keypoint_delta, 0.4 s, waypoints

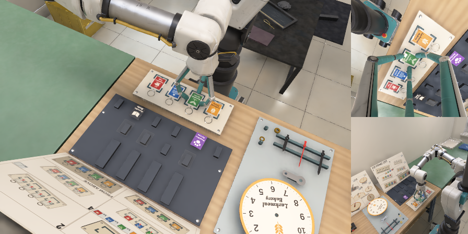R 89 621 433, 0 100 0, -47 0 -88, 40, tips 0 -26 199, 24 12 199, -24 13 200. Camera 644, 3 87 50, 100 -4 0

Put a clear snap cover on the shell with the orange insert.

R498487499504503493500497485t500499500i500501501m501500500
